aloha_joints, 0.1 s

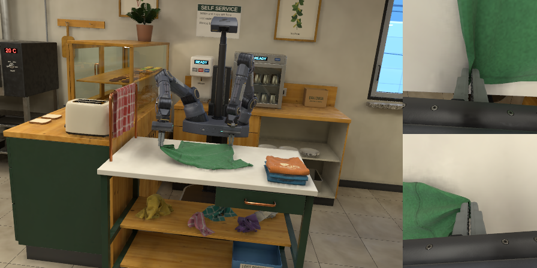R joints 14 58 23 59 -47 53 16, 695 -253 869, 31 0 -95, 2 -100 0, 3. L joints -34 43 -23 128 -12 18 27, 334 120 799, -1 0 -100, -2 -100 0, 4. Torso joints 492. Base. Camera 2509 166 1452, -96 -11 -27, -13 99 6
[-0.599, 0.745, -0.402, 2.233, -0.215, 0.316, 0.470, 0.04, 0.243, 1.015, 0.395, 1.021, -0.827, 0.929, 0.285, 0.02, 0.492, 0.000, 0.000, 0.000]

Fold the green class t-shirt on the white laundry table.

[-0.601, 0.744, -0.403, 2.233, -0.215, 0.319, 0.471, 0.00, 0.261, 1.040, 0.387, 1.028, -0.843, 0.895, 0.299, 0.05, 0.491, 0.000, 0.000, 0.000]
